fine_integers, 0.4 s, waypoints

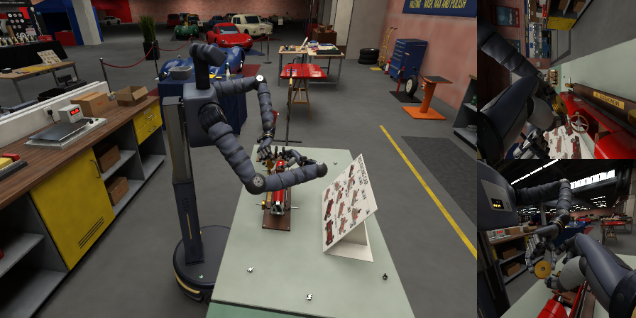R 397 -202 207, -71 49 -52, 21 84 51, 35, tips 15 13 124, 14 81 126, 6 43 74, -10 40 66, -22 39 59. L 351 -167 178, 26 -69 -68, 87 48 -16, 25, tips 15 -19 124, 15 -74 125, 6 -45 63, -10 -43 56, -22 -42 51. Base. Camera -9 -1326 892, 15 86 -49, 98 -18 -3
39730,-20155,20745,338,-22009,-7200,3458,1459,1257,12424,1446,8087,12585,639,4343,7396,-985,4050,6624,-2175,3930,5928,35120,-16735,17787,11631,21292,-6965,2466,1521,-1949,12419,1497,-7351,12538,641,-4479,6296,-1005,-4309,5593,-2176,-4155,5132,0,0,0

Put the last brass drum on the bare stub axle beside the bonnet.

39721,-20203,20729,331,-22007,-7209,3460,1462,1266,12426,1448,8107,12586,640,4344,7407,-987,4084,6552,-2107,3956,5875,35119,-16824,17746,11776,21278,-6903,921,1617,-3500,12139,1727,-5796,12173,642,-4481,6287,-1017,-4338,5569,-2105,-4069,5211,1596,-169,-2228
